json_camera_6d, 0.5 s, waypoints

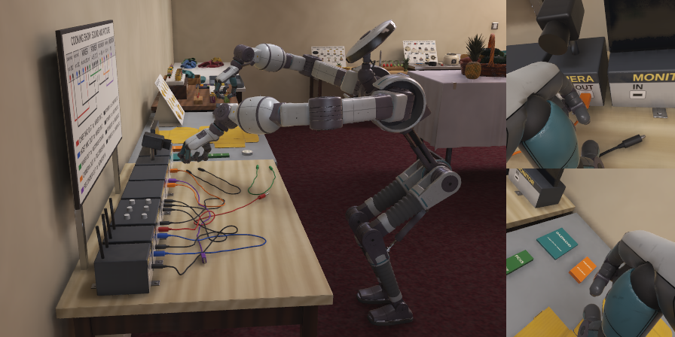R -140 -355 2700, 0 95 31, -89 14 -43, 4, tips 24 41 134, 26 76 136, 8 54 93. L -247 -24 2194, -17 81 56, 86 -16 48, 13, tips 24 -35 133, 26 -82 135, 9 -55 93. Base. Camera 702, 0 -95 -30
{"right": {"position": [-0.140, -0.355, 2.700], "rotation": [0.452, 0.278, -0.847, -0.892, 0.141, -0.430], "gripper": 0.004, "thumb": [0.024, 0.041, 0.134], "index": [0.026, 0.076, 0.136], "middle": [0.008, 0.054, 0.093]}, "left": {"position": [-0.247, -0.024, 2.194], "rotation": [-0.475, -0.568, 0.673, 0.864, -0.156, 0.479], "gripper": 0.013, "thumb": [0.024, -0.035, 0.133], "index": [0.026, -0.082, 0.135], "middle": [0.009, -0.055, 0.093]}, "base": [0.000, 0.000, 0.000]}

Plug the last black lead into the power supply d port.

{"right": {"position": [-0.140, -0.355, 2.700], "rotation": [0.452, 0.278, -0.847, -0.892, 0.141, -0.430], "gripper": 0.004, "thumb": [0.024, 0.041, 0.134], "index": [0.026, 0.077, 0.136], "middle": [0.008, 0.054, 0.092]}, "left": {"position": [-0.271, 0.011, 2.255], "rotation": [-0.498, -0.566, 0.657, 0.849, -0.161, 0.504], "gripper": 0.014, "thumb": [0.024, -0.035, 0.133], "index": [0.025, -0.082, 0.135], "middle": [0.009, -0.055, 0.093]}, "base": [0.000, 0.000, 0.000]}
